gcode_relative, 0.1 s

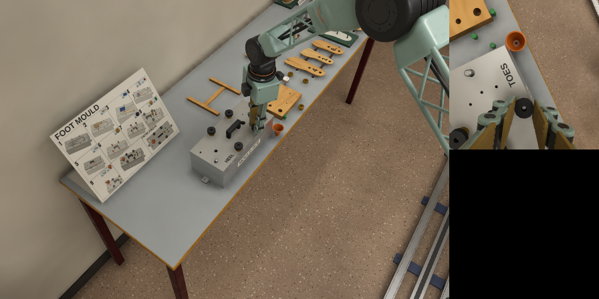R 883 -279 150, 0 0 -100, -83 55 0, 30. Base. Camera 428 548 1187, 36 -50 -79, -81 -59 1

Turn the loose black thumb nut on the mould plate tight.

G91 G1 X0.0 Y0.0 Z0.0 A0.0 B0.0 C-8.9 S20.2
